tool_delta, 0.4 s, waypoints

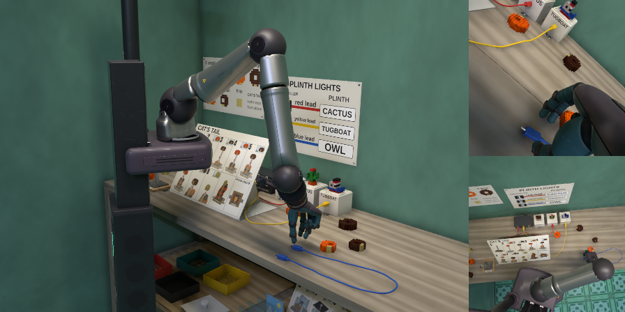R 190 556 1283, -4 100 3, 63 0 78, 34, tips 15 22 124, 24 71 125, 6 71 125, -10 40 66, -21 39 59. Base. Camera 602, 0 24 97, 100 0 0

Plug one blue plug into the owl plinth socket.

R499500531500500499487t500506500i500492500m500492500r500500500l500500500 B500500500
